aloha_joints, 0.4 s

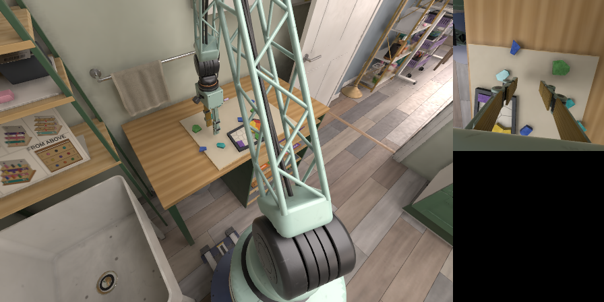R joints 19 42 115 -2 23 -103, 679 -223 84, -2 -1 -100, 100 -7 -1, 65. Torso joints 160. Base. Camera 41 164 784, 50 -38 -77, -60 -80 0
[0.325, 0.736, 2.015, -0.030, 0.403, -1.797, 0.37, 0.160, 0.000, 0.000, 0.000]

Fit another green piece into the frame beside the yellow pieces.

[0.243, 0.802, 1.852, 0.003, 0.489, -1.890, 0.37, 0.160, 0.000, 0.000, 0.000]
